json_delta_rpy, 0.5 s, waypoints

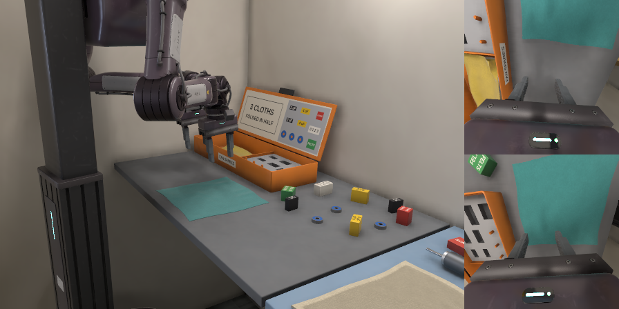R 305 -110 914, 9 -1 -100, -98 17 -9, 55. L 336 57 914, 9 -1 -100, -98 17 -9, 55. Base. Camera -460 -1049 1278, 63 73 -29, 76 -65 1

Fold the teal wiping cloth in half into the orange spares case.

{"right": {"position": {"x": -73.5, "y": -107.9, "z": -40.6}, "rotation": {"roll": 0.8, "pitch": 5.5, "yaw": -0.8}}, "left": {"position": {"x": -72.1, "y": -108.7, "z": -40.6}, "rotation": {"roll": 0.6, "pitch": 5.5, "yaw": -0.6}}, "base": {"forward": -0.1, "left": -0.2, "turn_left": 0.0}}
